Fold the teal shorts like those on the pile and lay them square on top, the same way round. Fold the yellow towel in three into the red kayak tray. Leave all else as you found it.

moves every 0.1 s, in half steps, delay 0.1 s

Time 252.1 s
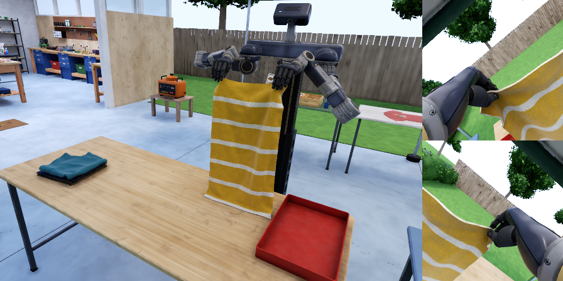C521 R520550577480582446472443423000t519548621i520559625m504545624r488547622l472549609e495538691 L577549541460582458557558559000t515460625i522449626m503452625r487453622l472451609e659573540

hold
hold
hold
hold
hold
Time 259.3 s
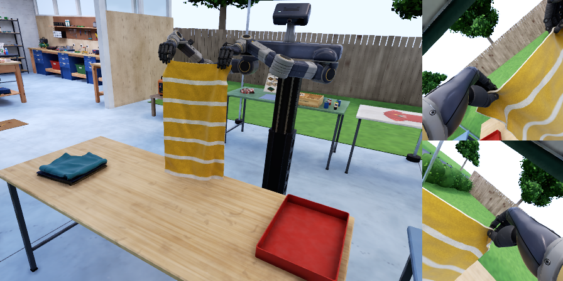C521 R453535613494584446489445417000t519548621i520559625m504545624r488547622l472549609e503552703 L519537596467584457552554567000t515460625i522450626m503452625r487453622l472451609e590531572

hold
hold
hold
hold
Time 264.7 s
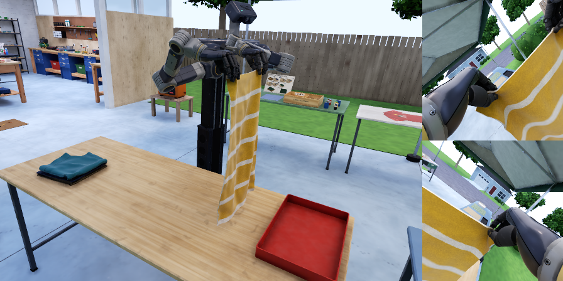C521 R526535497550584479577445467000t519550621i520560625m504544624r488547622l472549609e453552570 L561537556532584457450554568000t514460624i522450625m503451625r487453622l472451609e603531617

hold
hold
hold
hold
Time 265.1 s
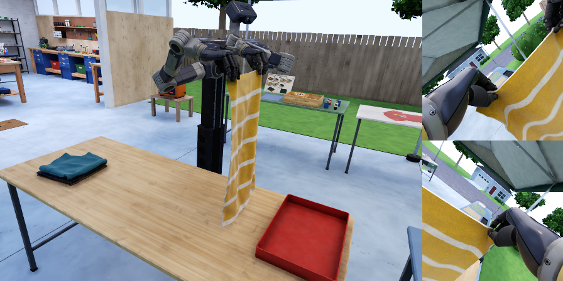C521 R526535497550584479577445467000t519550621i520560625m504544624r488547622l472549609e453552570 L561537556532584457450554568000t514460624i522450625m503451625r487453622l472451609e603531617

hold
hold
hold
hold
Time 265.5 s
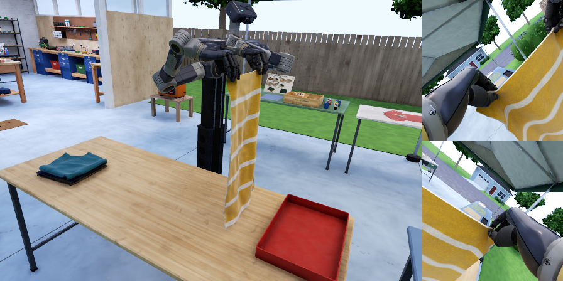C521 R526535497550584479577445467000t519550621i520560625m504544624r488547622l472549609e453552570 L561537556532584457450554568000t514460624i522450625m503451625r487453622l472451609e603531617

hold
hold
hold
hold
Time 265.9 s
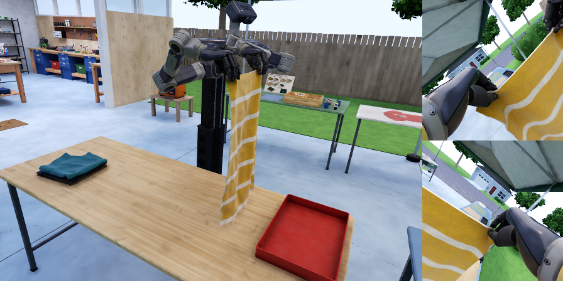C521 R526535497550584479577445467000t519550621i520560625m504544624r488547622l472549609e453552570 L561537556532584457450554568000t514460624i522450625m503451625r487453622l472451609e603531617

hold
hold
hold
hold
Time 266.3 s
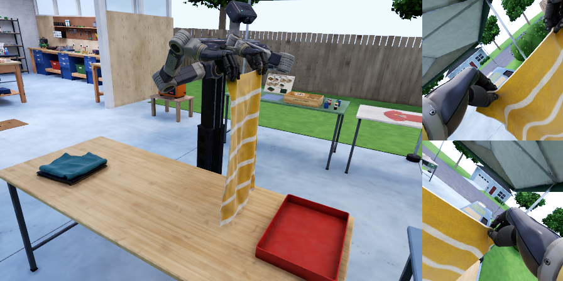C521 R526535497550584479577445467000t519550621i520560625m504544624r488547622l472549609e453552570 L561537556532584457450554568000t514460624i522450625m503451625r487453622l472451609e603531617

hold
hold
hold
hold
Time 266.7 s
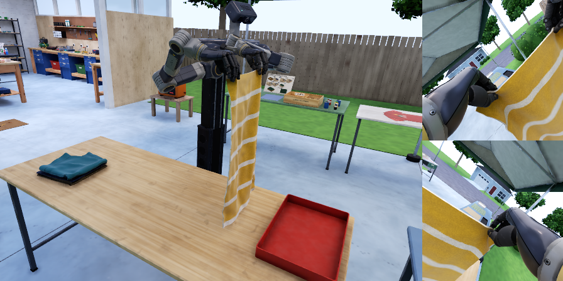C521 R526535497550584479577445467000t519550621i520560625m504544624r488547622l472549609e453552570 L561537556532584457450554568000t514460624i522450625m503451625r487453622l472451609e603531617

hold
R506512506 L505512504
R510526506 L509526504
R513528502 L513528502
R514524501 L513524499
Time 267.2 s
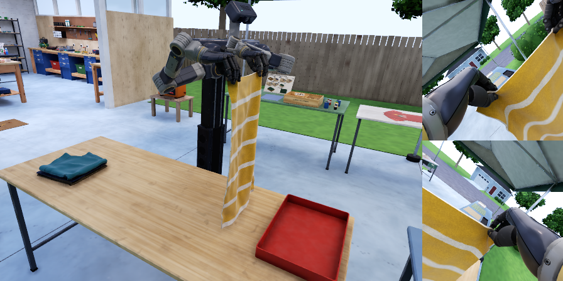C521 R527538497550584479577445467000t519550621i520560625m504544624r488547622l472549609e453554570 L562540556532584456450554568000t514460624i522450625m503451625r487453622l472451609e604533617

R516520500 L513520499499500498500
R517514498 L515516499497500499500
R519510494499500498500 L519510494497500499500
R522508490e513502486 L522508490497500499500
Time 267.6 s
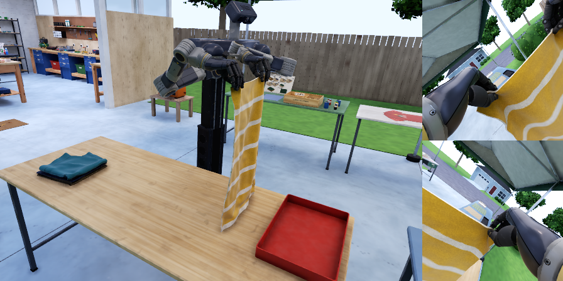C521 R531543496550584479577445467000t519550621i520560625m504544624r488547622l472549609e455558570 L565545554532584456451555568000t514460624i522450625m503451625r487453622l472451609e608536618

R526506488498500496500e513500486 L526508488
R527506487 L527506487497500499500
R527508487 L527506487496500497500
R526506488497500499500 L527508487
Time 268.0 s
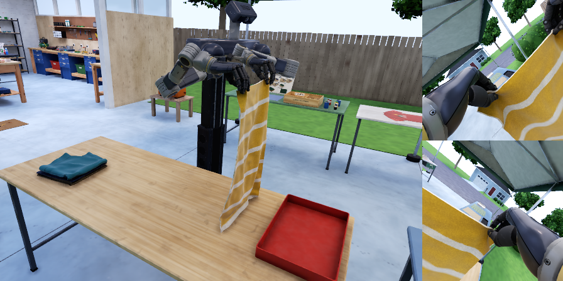C521 R536545492552583478576444467000t519550621i520560625m504544624r488547622l472549609e457558567 L570546551533583455451556567000t514460624i522450625m503451625r487453622l472451609e612538619

R524508489 L525510491e515502506
R522510490499500498500 L523512492e515504506
R520512491 L520512491e515508506
R520514491 L522514490e512508505
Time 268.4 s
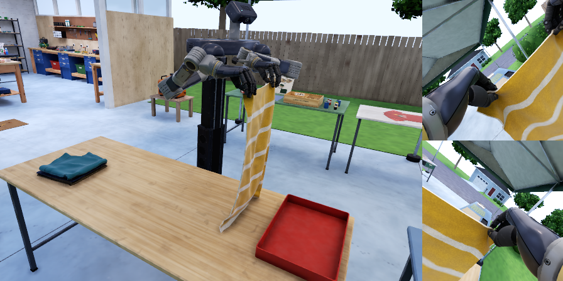C521 R542548489553582478575443468000t519550621i520560625m504544624r488547622l472549609e461559564 L576549548534582454452557566000t514460624i522450625m503451625r487453622l472451609e616539621

R520516491 L522516490
R520514491 L521516493
R520514491 L521516493
R521516493 L520516491
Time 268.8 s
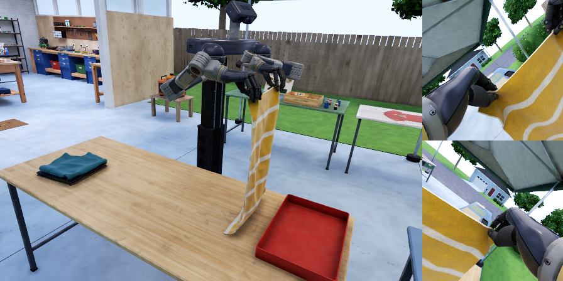C521 R546551486553582478575443468000t519550621i520560625m504544624r488547622l472549609e464561562 L581553545534582454452557566000t514460624i522450625m503451625r487453622l472451609e619541622

R520516491 L520516491
R521516493 L521516493
R521516493e515502490 L520516491
R520516491e516498487 L520516491
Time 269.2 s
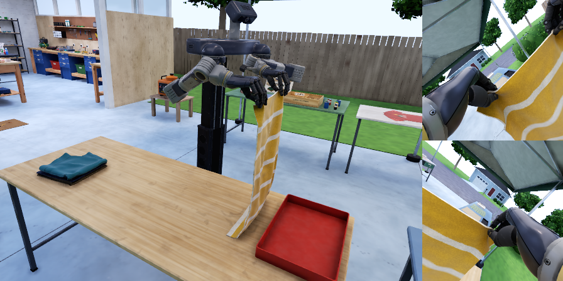C521 R551555483553582478575443468000t519550621i520560625m504544624r488547622l472549609e467562560 L585557542534582454452557566000t514460624i522450625m503451625r487453622l472451609e622544624

R520514491 L520516491
R520516491 L521516493
R520516491 L521518493e510502506
R519516494 L521518493
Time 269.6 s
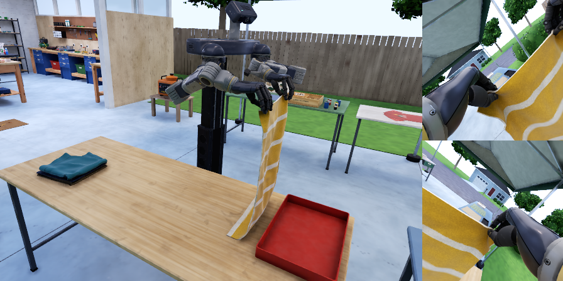C521 R555560480553582478575443468000t519550621i520560625m504544624r488547622l472549609e470563558 L590561539534582454452557566000t514460624i522450625m503451625r487453622l472451609e624546625

R519516494 L520516491
R518516492 L518516492m503514492
R520516491 L518516492
R518516492 L518516492
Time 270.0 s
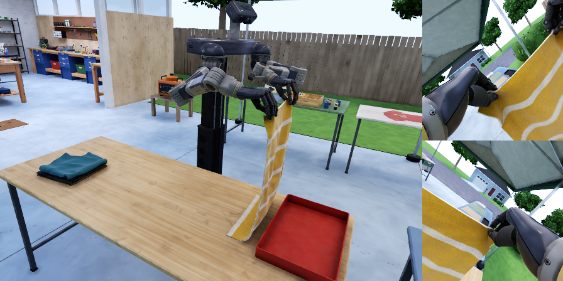C521 R560564478553582478575443468000t519550621i520560625m504544624r488547622l472549609e474565556 L594565536534582454452557566000t514460624i522450625m503451625r487453622l472451609e626548626

R512508498 L512510498
R504500503
hold
hold
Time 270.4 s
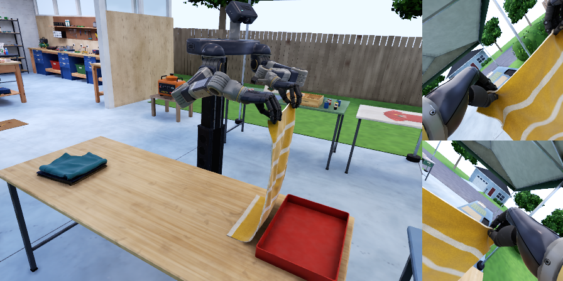C521 R563566476553582478575443468000t519550621i520560625m504544624r488547622l472549609e477565555 L597568534534582454451557566000t514460624i522450625m503451626r487453622l472451609e627549627

hold
hold
R503496505 L503496505
R504496507
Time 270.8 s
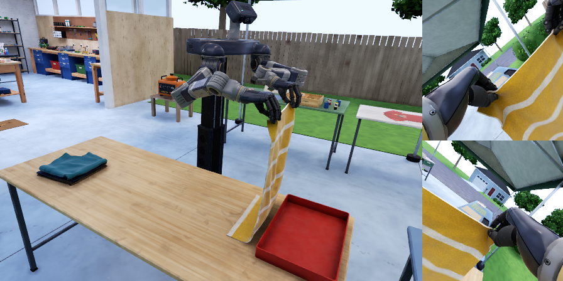C521 R562566476553582478575443468000t519550621i520560625m504544624r488547622l472549609e476565555 L597568535534582454452557566000t514460624i522450625m503451626r487453622l472451609e627549627

hold
hold
hold
hold
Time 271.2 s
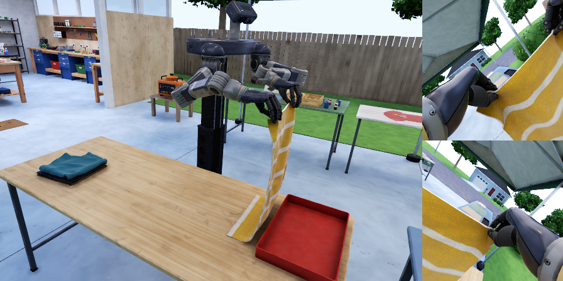C521 R563566476553582478575443468000t519550621i520560625m504544624r488547622l472549609e476565555 L597567535534582454451557566000t514460624i522450625m503451626r487453622l472451609e627549627

hold
hold
hold
hold
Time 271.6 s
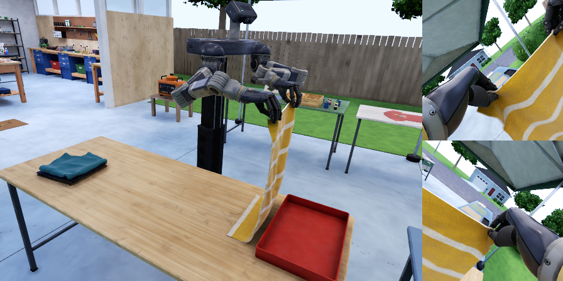C521 R563566476553582478575443468000t519550621i520560625m504544624r488547622l472549609e476565555 L597567535534582454452557566000t514460624i522450625m503451626r487453622l472451609e627549627

hold
hold
hold
hold
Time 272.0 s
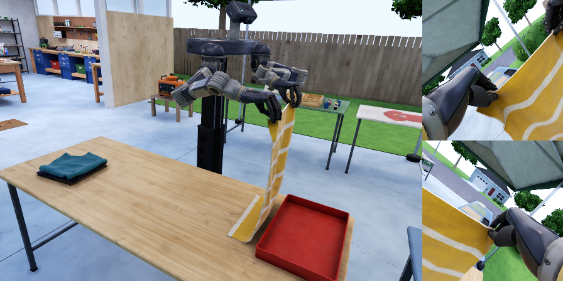C521 R563566476553582478575443468000t519550621i520560625m504544624r488547622l472549609e476565555 L597567535534582454452557566000t514460624i522450625m503451626r487453622l472451609e627549627

hold
hold
hold
hold
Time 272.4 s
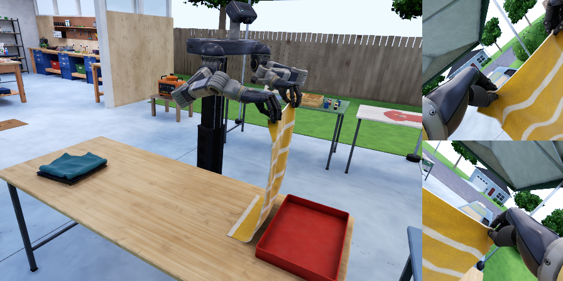C521 R563566476553582478575443468000t519550621i520560625m504544624r488547622l472549609e476565555 L597567535534582454452557566000t514460624i522450625m503451626r487453622l472451609e627549627

hold
hold
hold
hold
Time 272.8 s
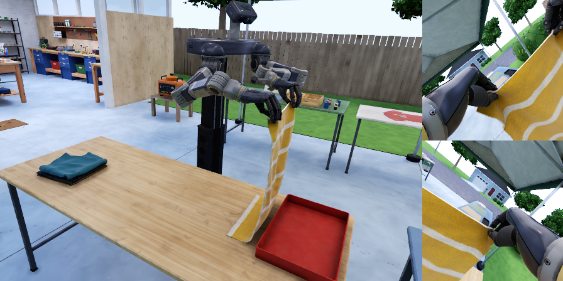C521 R563566476553582478575443468000t519550621i520560625m504544624r488547622l472549609e476565555 L597567535534582454452557566000t514460624i522450625m503451626r487453622l472451609e627549627

hold
hold
hold
R507498501 L507500501499500498500
R513498495 L514500497
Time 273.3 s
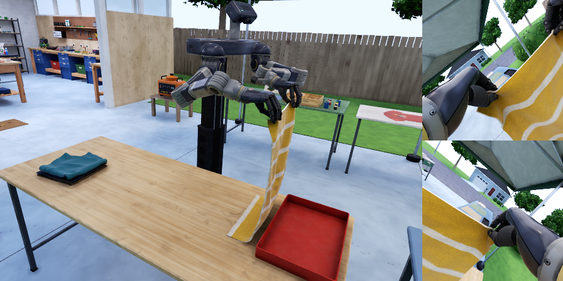C521 R563566476553582478575443468000t519550621i520560625m504544624r488547622l472549609e476565555 L597567535534582454452557566000t514460624i522450625m503451626r487453622l472451609e627549627

R522500490499498498500 L523502492
R529502486e527488483 L529502486497500499500
R531502485499500498500e528490485 L533502484
R529500486e531494485 L531502485497500499500
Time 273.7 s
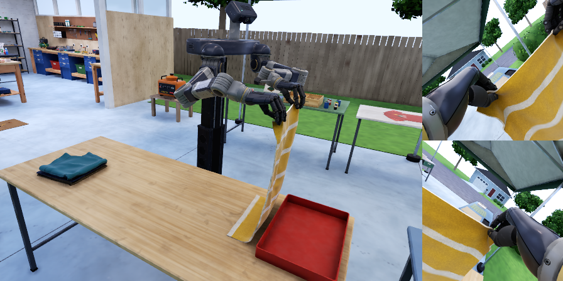C521 R567567473554581478575442468000t519550621i520560625m504544624r488547622l472549609e481564553 L602568532534581453452558566000t514460624i522450625m503451626r487453622l472451609e629550628

R529500486497500499500e533496486 L529500486
R529500486e535494485 L529500486497500499500
R529500486498500496500e535492485 L531500485
R528500485e538492486 L531502485499500498500
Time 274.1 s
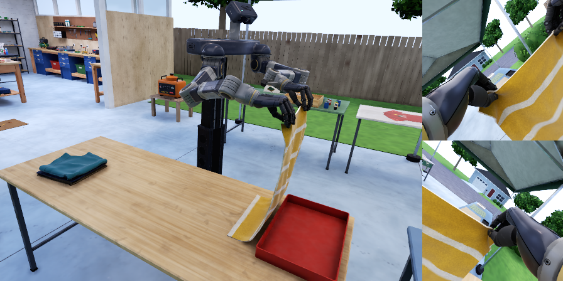C521 R574567469554581477575441469000t519550621i520560625m504544624r488547622l472549609e487563550 L608569528535581452452559565000t514460624i522450625m503451626r487453622l472451609e630550629

R528504485 L529506486
R528508489 L527508487497500499500
R526512490 L525514491
R522518490 L523520492e500504500
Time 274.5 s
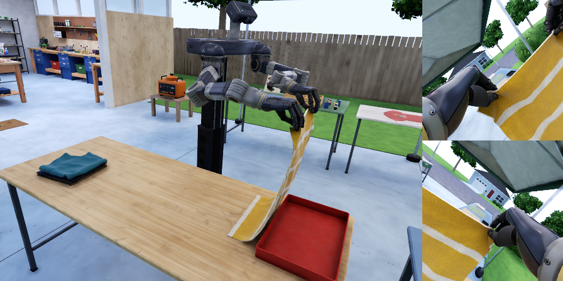C521 R580569465555580477574440469000t519550621i520560625m504544624r488547622l472549609e494562548 L615570523536580452453560565000t514460624i522450625m503451626r487453622l472451609e631551630

R520520491 L522522490
R520520491 L522518490
R518516495 L518516495
R512512498 L512512498
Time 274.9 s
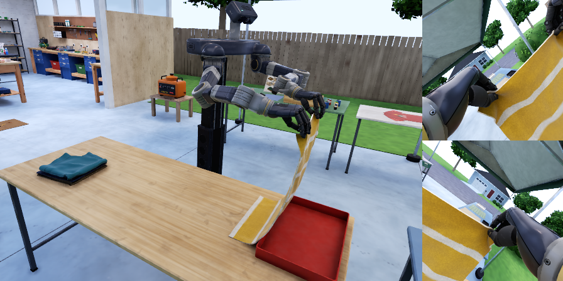C521 R585574462555580477574440469000t519550621i520560625m504544624r488547622l472549609e501562546 L620575520536580451453560564000t514460624i522450625m503451626r487453622l472451609e631552631

hold
L500500504
R498496505
hold
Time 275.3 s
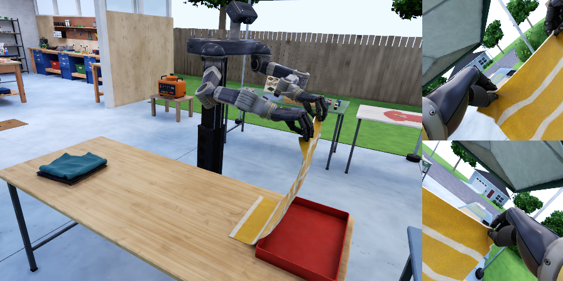C521 R587576461555580477574440469000t519550621i520560625m504544624r488547622l472549609e503562546 L622577519536580451453560564000t514460624i522450625m503451626r487453622l472451609e631553631

hold
hold
hold
hold
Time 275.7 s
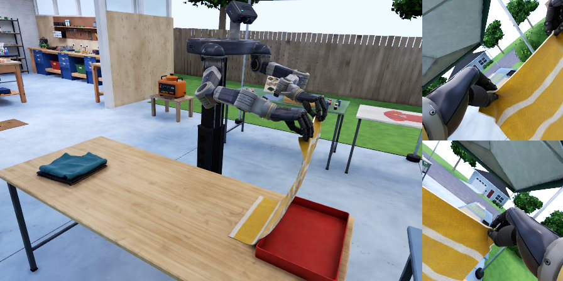C521 R587576461555580477574440469000t519550621i520560625m504544624r488547622l472549609e504562546 L622577519536580451453560564000t514460624i522450625m503451626r487453622l472451609e631553631

hold
hold
hold
hold
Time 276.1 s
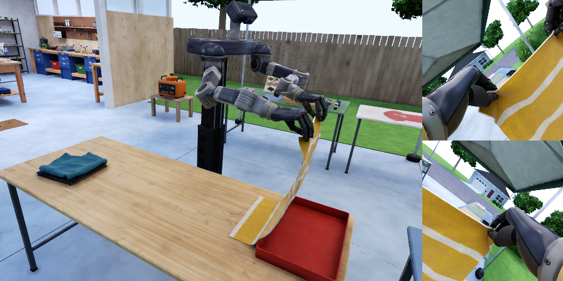C521 R587576461555580477574440469000t519550621i520560625m504544624r488547622l472549609e504562546 L622577519536580451453560564000t514460624i522450625m503451626r487453622l472451609e631553631

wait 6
R499496507
R498496508 L497498506 B501500500
R495498507 L495498507 B503501500
R493498508 L495498507 B504501500
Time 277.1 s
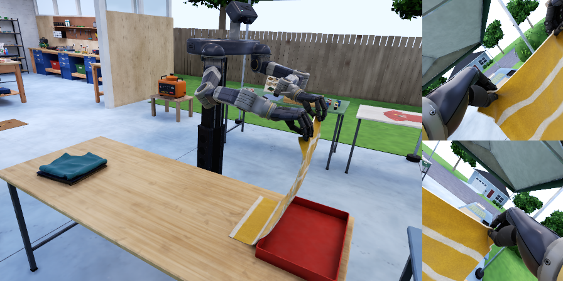C521 R587575461555580477574440469000t519550621i520560625m504544624r488547622l472549609e503562546 L621577520536580451453560564000t514460624i522450625m503451626r487453622l472451609e631553631

R496498509 L495498507 B504501500
R494498510 L494498510 B505502500
R489498513 L489498513 B506502499
R487496514 L489498513 B507502499
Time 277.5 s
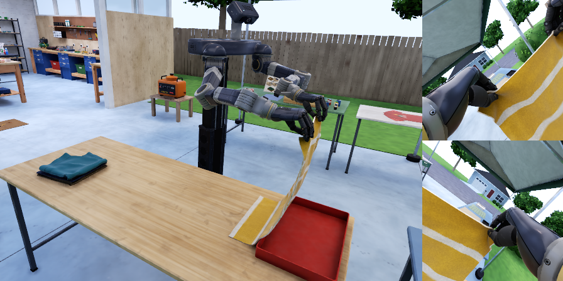C521 R587576461555580477574440469000t519550621i520560625m504544624r488547622l472549609e503563546 L622577519536580451453560564000t514460624i522450625m503451626r487453622l472451609e633553630

R487496514 L486496512 B507502499
R487498514 L486496512 B508503499
R485498515 L485498515 B509503500
R484498516500498500500 L485498518 B510503500
